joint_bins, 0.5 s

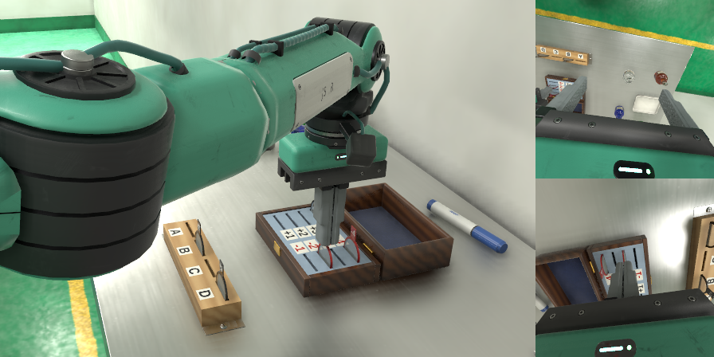R joints 81 -2 -84 42 79 -87 -46, 751 23 62, 0 0 -100, -100 1 0, 0. L joints 91 53 -65 103 -83 115 -128, 551 309 325, 0 0 -100, 0 100 0, 110. Torso joints 649. Camera 458 -534 433, 33 84 -44, 93 -35 2

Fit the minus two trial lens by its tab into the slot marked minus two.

128 128 128 127 128 128 127 35 128 128 128 128 128 128 128 255 128
